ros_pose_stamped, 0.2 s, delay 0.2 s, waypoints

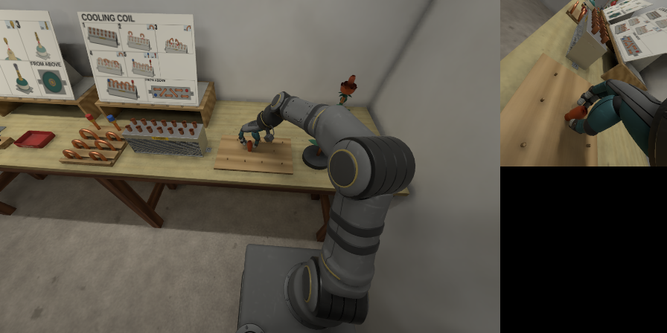R 506 204 48, -1 0 -100, 39 92 0, 28, tips 12 19 104, 20 60 105, 5 60 105. Camera 14 165 547, 61 5 -79, 8 -100 0
pose: {position: {x: 0.5060, y: 0.2037, z: 0.0481}, orientation: {x: -0.199, y: -0.980, z: 0.000, w: 0.003}}
gripper: {position: 0.0278}
thumb: {thumb_x: 0.0125, thumb_y: 0.0194, thumb_z: 0.1041}
index: {index_x: 0.0197, index_y: 0.0598, index_z: 0.1050}
middle: {middle_x: 0.0055, middle_y: 0.0599, middle_z: 0.1050}

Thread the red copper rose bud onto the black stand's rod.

pose: {position: {x: 0.5061, y: 0.2038, z: 0.0482}, orientation: {x: -0.205, y: -0.979, z: -0.001, w: -0.001}}
gripper: {position: 0.0157}
thumb: {thumb_x: 0.0126, thumb_y: 0.0250, thumb_z: 0.1041}
index: {index_x: 0.0197, index_y: 0.0534, index_z: 0.1051}
middle: {middle_x: 0.0055, middle_y: 0.0519, middle_z: 0.1051}
